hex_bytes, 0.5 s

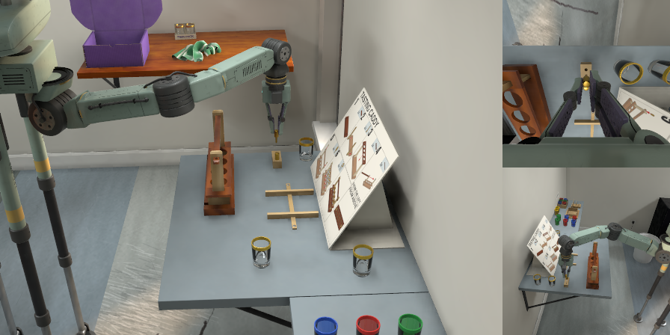R 58 826 1706, 0 100 0, 100 0 2, 11. Base. Camera 942, -1 49 87, 100 2 0

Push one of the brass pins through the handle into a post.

80776E783800800800F2F800800800
